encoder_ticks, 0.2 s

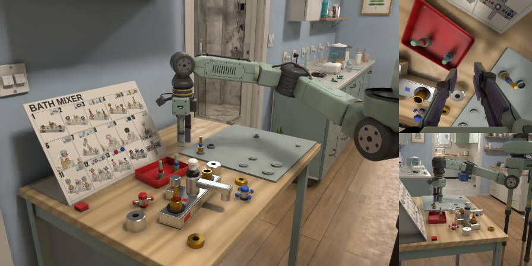R joints 48 101 -83 82 100 -98 -159, 799 -58 107, 0 0 -100, 25 -97 0, 31. Torso joints 601. Base. Camera 366 866 495, 35 -87 -34, -93 -38 0
2590,3202,1102,2980,3188,931,240,31,601,0,0,2048

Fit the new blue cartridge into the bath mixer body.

2640,3203,1101,2973,3188,931,245,31,600,0,0,2048
